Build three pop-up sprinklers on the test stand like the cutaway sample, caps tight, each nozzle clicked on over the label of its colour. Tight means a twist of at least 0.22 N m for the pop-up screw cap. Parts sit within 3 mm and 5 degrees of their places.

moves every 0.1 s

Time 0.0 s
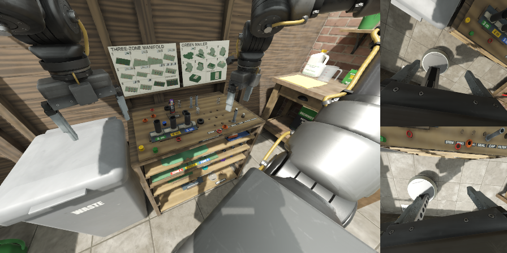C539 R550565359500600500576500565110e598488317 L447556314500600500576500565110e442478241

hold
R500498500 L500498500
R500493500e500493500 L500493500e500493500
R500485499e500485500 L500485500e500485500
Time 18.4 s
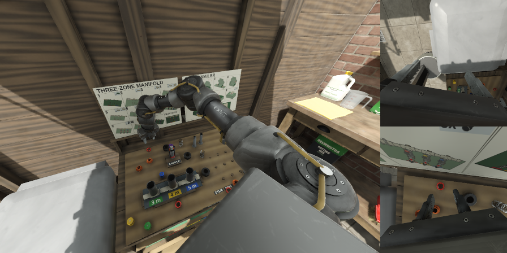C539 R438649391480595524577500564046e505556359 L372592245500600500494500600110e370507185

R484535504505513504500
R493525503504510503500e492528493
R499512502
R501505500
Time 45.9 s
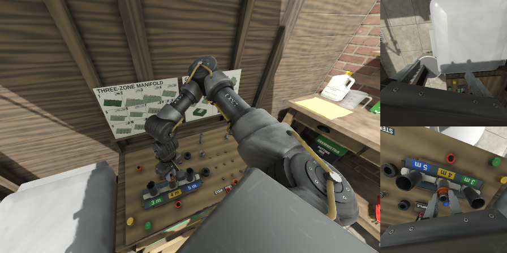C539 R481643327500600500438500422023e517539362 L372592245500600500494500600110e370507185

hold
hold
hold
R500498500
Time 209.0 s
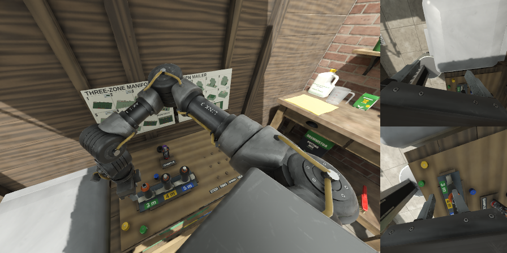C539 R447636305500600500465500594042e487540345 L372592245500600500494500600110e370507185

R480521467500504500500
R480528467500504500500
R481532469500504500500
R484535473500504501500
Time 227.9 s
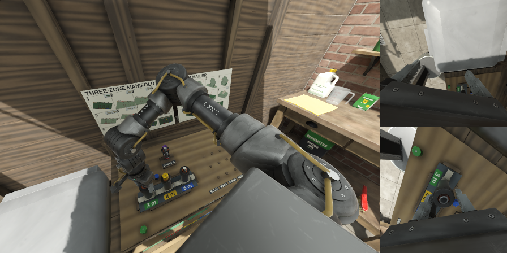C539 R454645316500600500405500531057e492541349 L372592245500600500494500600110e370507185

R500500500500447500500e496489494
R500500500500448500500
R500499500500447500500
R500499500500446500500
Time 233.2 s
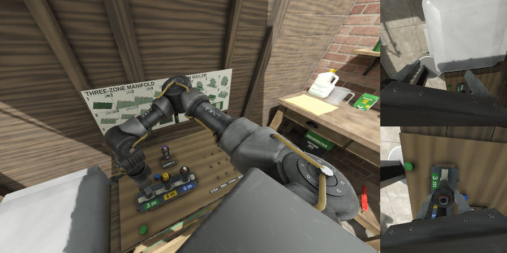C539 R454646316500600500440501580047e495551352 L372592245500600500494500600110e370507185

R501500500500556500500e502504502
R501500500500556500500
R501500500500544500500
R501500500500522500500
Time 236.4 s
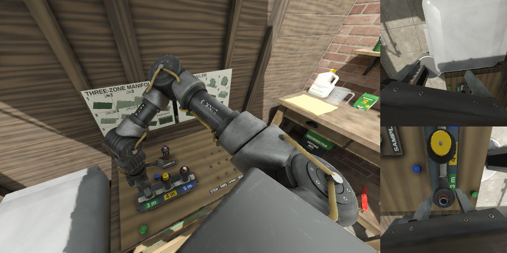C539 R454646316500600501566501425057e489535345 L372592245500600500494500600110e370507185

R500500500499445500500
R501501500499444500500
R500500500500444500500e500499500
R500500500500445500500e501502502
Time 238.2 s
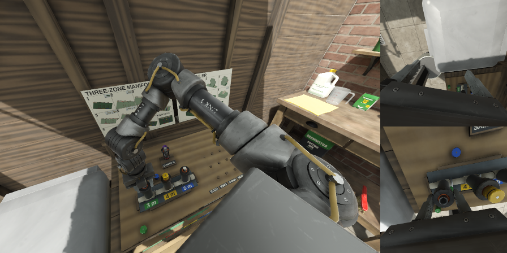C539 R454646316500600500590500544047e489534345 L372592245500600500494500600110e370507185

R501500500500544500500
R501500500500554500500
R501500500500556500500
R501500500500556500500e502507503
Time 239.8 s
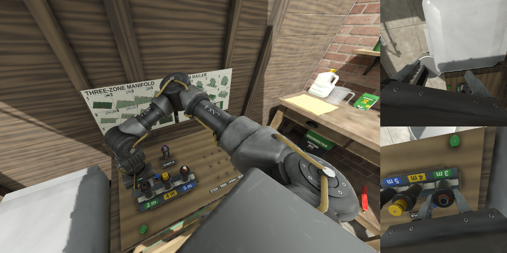C539 R454645316500600500408500460047e494549352 L372592245500600500494500600110e370507185

R501501501500556500500
R501501501500556500500e501506501
R501501501500556500500e499496499
R501501501500556500500
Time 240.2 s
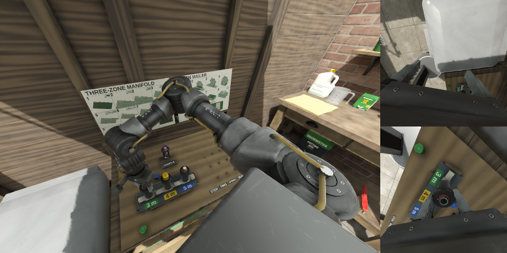C539 R454646316500600500409500541047e495551352 L372592245500600500494500600110e370507185

R501501501500556500500
R501501501500556500500e502504502
R501501500500555500500e498494498
R501501500500556500500
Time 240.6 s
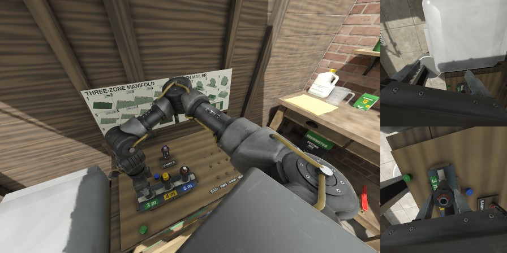C539 R454646316500600500467500594047e495551352 L372592245500600500494500600110e370507185

R501501500500553500500
R501501500500533500500e501503501
R501501500500512500500
R501501500500502500500
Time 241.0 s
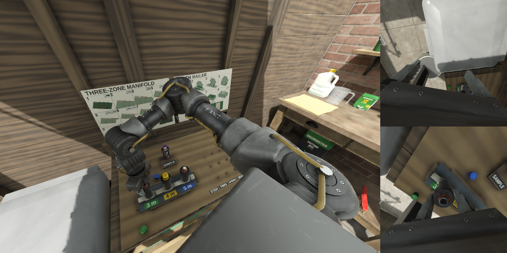C539 R454646316500600500517500599047e495552353 L372592245500600500494500600110e370507185

hold
R501500500500500500510
hold
hold
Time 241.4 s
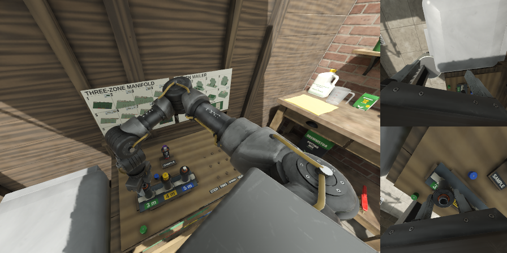C539 R454646316500600500518500598055e495552353 L372592245500600500494500600110e370507185

hold
R500500500500496500500
R500500500500477500500
R500500500500458500500
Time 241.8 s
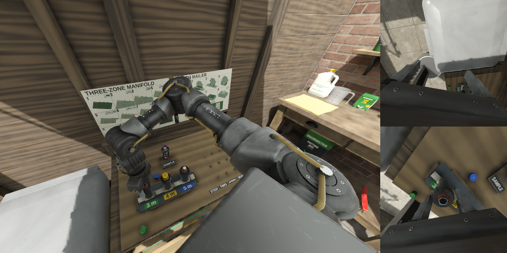C539 R454646316500600500504500600057e495552353 L372592245500600500494500600110e370507185

R500500500500449500500
R500500500500447500500e496490496
R500500500500447500500
R500500500500447500500
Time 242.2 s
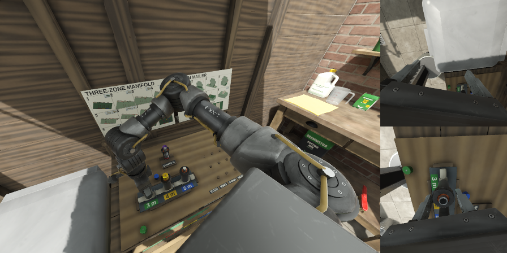C539 R454646316500600500433500574057e494548351 L372592245500600500494500600110e370507185

R501500499500447500500
R501499500500447500500e497489496
R500500500500447500500
R500500500500446500500
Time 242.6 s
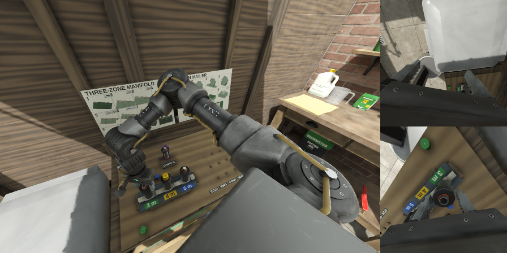C539 R454646316500600500400500505057e493545350 L372592245500600500494500600110e370507185

R500500500500447500500
R500499500500446500500e497490496
R501500500500447500500
R500500500500447500500e497488495
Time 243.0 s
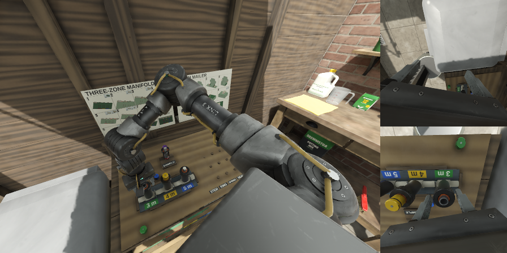C539 R454646316500600500426500432057e491541348 L372592245500600500494500600110e370507185

R500500500500447500500
R500499500500447500500
R500499500500447500500
R500500500500446500500e497490495
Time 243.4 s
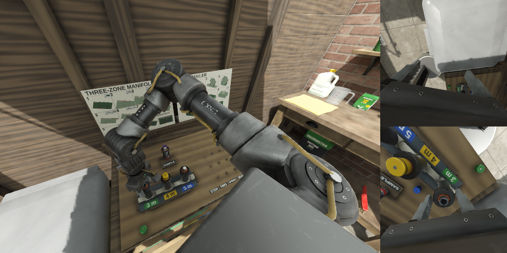C539 R454646316500600501496501400057e490537346 L372592245500600500494500600110e370507185

R500500500499447500500
R500500500500447500500e500498500
R500500500500447500500
R501500500500447500500
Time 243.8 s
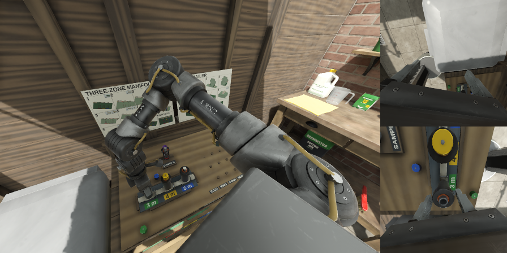C539 R454646316500600500568500427057e489536345 L372592245500600500494500600110e370507185

R500500500500447500500e500497499
R500500500500446500500e502504503
R500500500500446500500
R500500500500447500500
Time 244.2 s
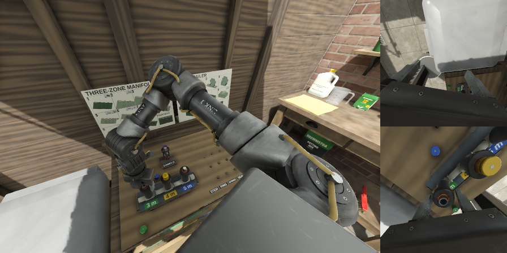C539 R454646316500600500600500497057e489535345 L372592245500600500494500600110e370507185

R500500500500447500500
R501500500500450500500
R500499500500468500500
hold
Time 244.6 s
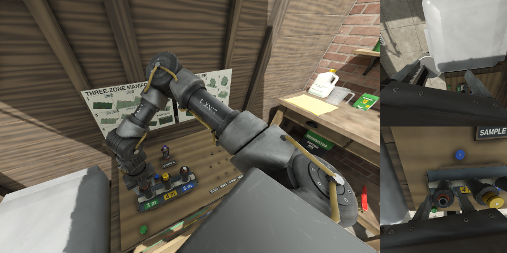C539 R454646316499600500581500559057e489533344 L372592245500600500494500600110e370507185

R500500500
hold
R501500500500500500480
hold
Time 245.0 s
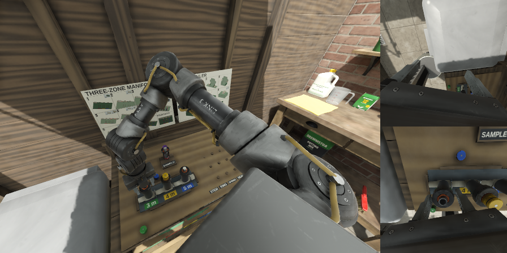C539 R454646316499600500580500560057e488533343 L372592245500600500494500600110e370507185

hold
hold
R501500500
hold
R501500500500504499500
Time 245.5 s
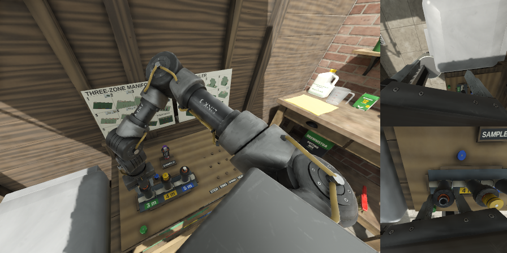C539 R454646316499600500580501560047e489533343 L372592245500600500494500600110e370507185

R501500500500523499500
R501500500500543499500e502504503
R501500500500553499500
R501500500500556499500
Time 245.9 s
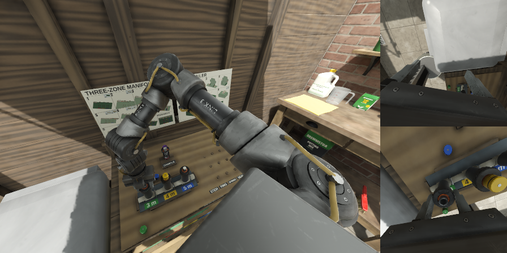C539 R454646316499600500599501512047e489535345 L372592245500600500494500600110e370507185

R501500500500556500500
R501500500500556500500
R501500500499556500500e503509505
R501500500499555500500
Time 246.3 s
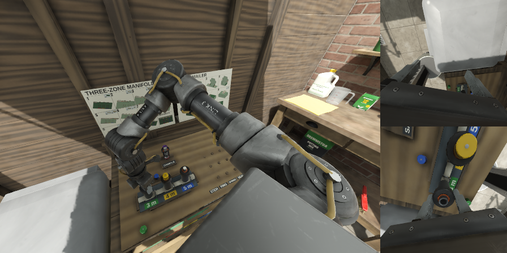C539 R454646316500600501576501435047e491539347 L372592245500600500494500600110e370507185

R501500500499555500500
R501500500499556500500
R501500500500556500500e503508504
R501500500500555500500
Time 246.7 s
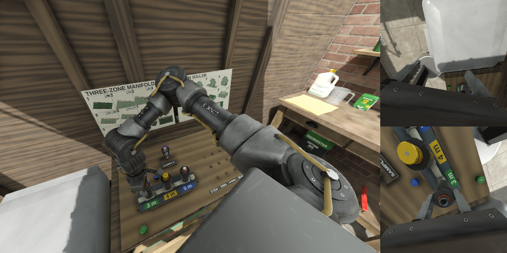C539 R454646316500600501505501400047e492543349 L372592245500600500494500600110e370507185

R501500500500556500500
R501500500500555500500e503508504
R501500500500556501500
R501500500500555501500
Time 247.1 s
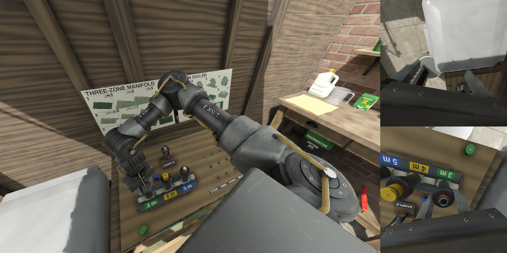C539 R454647316501600500430501429047e493547350 L372592245500600500494500600110e370507185

R501500500500555500500e502508502
R501500500500555500500
R501501500500556501500
R501501500500556501500
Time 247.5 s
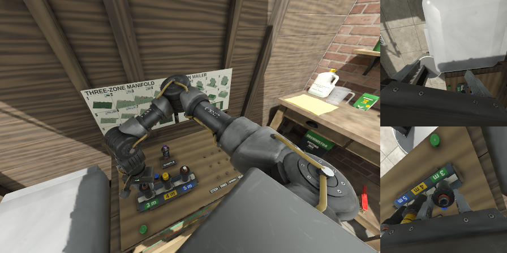C539 R454646316501600500400501503047e494551352 L372592245500600500494500600110e370507185

R501501500500555500500e502507502
R501501500500556500500e499496499
R501501500500556500500
R501501500501553500500e500503500
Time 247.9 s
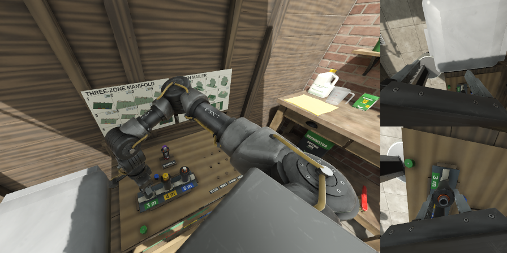C539 R454647316501600499434501575047e495552352 L372593245500600500494500600110e370507185

R501501500501542500500
R501501500501529500500
R501500500501515500500
hold
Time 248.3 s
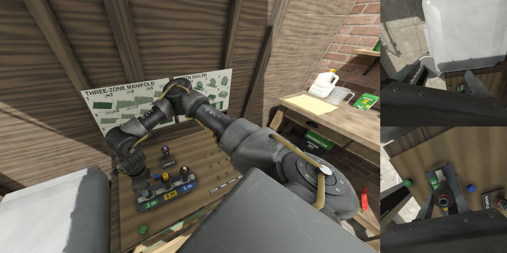C539 R454647316500600499472501596047e495553353 L372592245500600500494500600110e370507185

R501500500500503500500
hold
R501500500500503500511
hold
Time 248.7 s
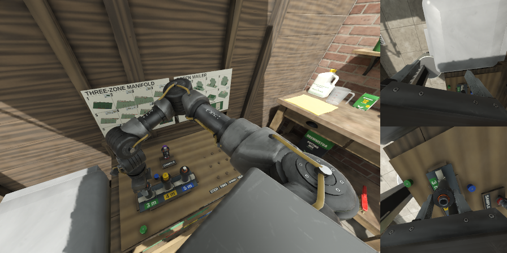C539 R454647316500600499473501596051e495553353 L372592245500600500494500600110e370507185

hold
R500500500
R500498500
R500489500e499483498
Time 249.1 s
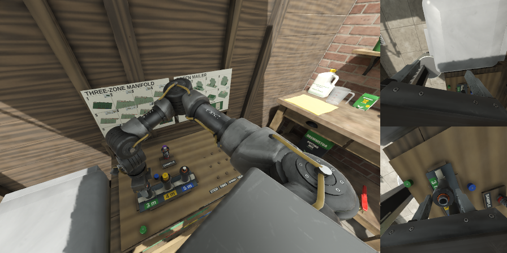C539 R454646316500600499475501597058e495553353 L372592245500600500494500600110e370507185

R500478500500498500483e499469496
R500472502501489500500e502467497
R501474504500480500500e505474498
R501481510500472500500e509482503
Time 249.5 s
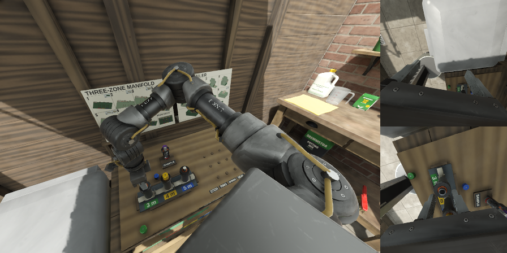C539 R454635317500600500456500590041e496541352 L372592245500600500494500600110e370507185

R502490517500468500500e511488505
R503500523500466500500e511496506
R504508527500465500500e513500508
R504514529500465500500e512503508
